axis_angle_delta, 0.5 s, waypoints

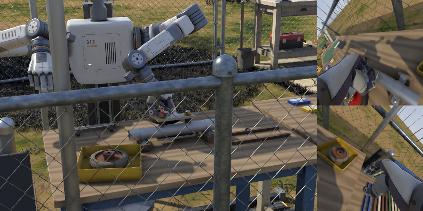R 609 -205 223, 0 0 -100, 100 0 0, 45, tips 15 17 124, 24 76 126, 6 77 125, -10 40 66, -21 39 59. L 586 177 102, 0 0 -100, -46 -89 0, 5, tips 18 -32 106, 18 -60 108, 6 -43 69, -10 -41 61, -21 -40 56. Base. Camera 2090 -86 651, -94 16 -31, 17 98 -2

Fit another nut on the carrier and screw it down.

right position: 0.0 0.0 0.0; rotation: -0.97 0.09 -0.21 0.1; gripper: 4.5; thumb: 0.0 0.0 0.0; index: 0.0 0.0 0.0; middle: 0.0 0.0 0.0; ring: 0.0 0.0 -0.1; little: 0.0 0.0 -0.1
left position: 0.3 0.1 0.0; rotation: 0.00 0.00 -1.00 66.5; gripper: 0.0; thumb: 0.0 -0.7 -0.3; index: 0.1 0.8 -0.4; middle: 0.0 0.0 -0.5; ring: 0.0 -0.1 -0.4; little: 0.0 0.0 -0.3
base: 0.0 0.0 0.0
